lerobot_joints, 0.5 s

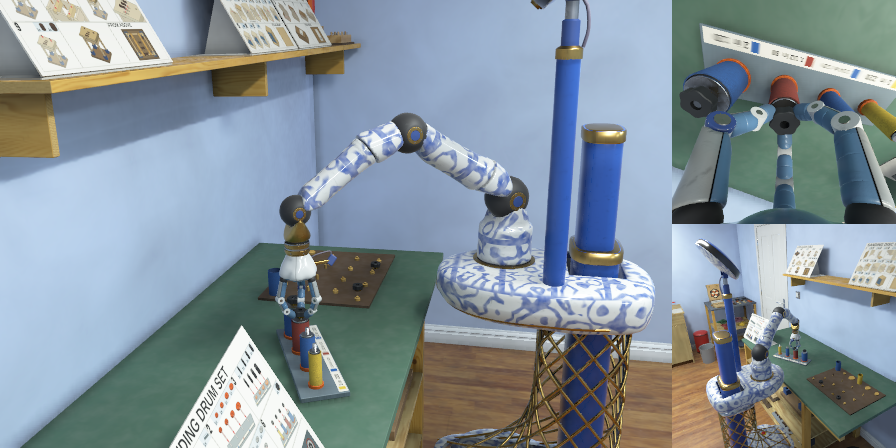R joints -34 50 0 75 0 54 -67, 529 317 121, 0 0 -100, -20 98 0, 23, tips 0 -19 146, 17 10 145, -17 11 146. Torso joints 534. Base. Camera 43 1728 772, 26 -93 -28, -97 -26 -3
{"j1.pos": -33.8, "j2.pos": 50.2, "j3.pos": 0.4, "j4.pos": 75.5, "j5.pos": -0.3, "j6.pos": 54.3, "j7.pos": -67.4, "grip.pos": 16, "thumb_x.pos": 0.0, "thumb_y.pos": -18.8, "thumb_z.pos": 145.7, "index_x.pos": 17.4, "index_y.pos": 9.7, "index_z.pos": 145.2, "middle_x.pos": -16.8, "middle_y.pos": 10.8, "middle_z.pos": 145.5, "t1.pos": 533.9, "forward.pos": 0.0, "left.pos": 0.0, "turn_left.pos": 0.0}

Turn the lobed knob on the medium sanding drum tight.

{"j1.pos": -43.1, "j2.pos": 51.0, "j3.pos": -15.1, "j4.pos": 75.5, "j5.pos": 14.3, "j6.pos": 55.3, "j7.pos": -9.4, "grip.pos": 6, "thumb_x.pos": 0.0, "thumb_y.pos": -0.9, "thumb_z.pos": 136.8, "index_x.pos": -3.5, "index_y.pos": -1.5, "index_z.pos": 133.2, "middle_x.pos": 4.3, "middle_y.pos": -4.3, "middle_z.pos": 132.5, "t1.pos": 533.2, "forward.pos": 0.0, "left.pos": 0.0, "turn_left.pos": 0.0}
